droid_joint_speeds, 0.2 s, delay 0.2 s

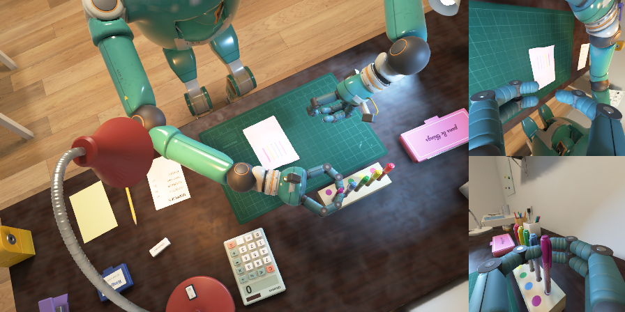R joints 96 28 -42 54 127 -19 20, 793 90 880, 58 81 -1, 81 -58 -1, 7, tips 0 -14 129, 12 10 131, -12 10 131. L joints 118 66 -72 71 135 -82 110, 600 130 893, -16 -65 -75, -14 -73 67, 22, tips 0 21 129, 12 -19 131, -12 -19 131. Torso joints 294. Base. Camera 889 -132 1619, -37 5 -93, 41 90 -11

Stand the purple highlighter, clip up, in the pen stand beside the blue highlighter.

[-0.04, -0.04, 0.06, -0.04, 0.00, -0.03, -0.08, 1.00, 0.000, 0.000, 0.000, 0.000, 0.000, 0.000, 0.000, 0.000, 0.000, 0.00, 0.00, 0.00, 0.00, 0.00, 0.00, 0.00, 0.82, 0.000, 0.000, 0.000, 0.000, 0.000, 0.000, 0.000, 0.000, 0.000, 0.000, 0.000, 0.000, 0.00]
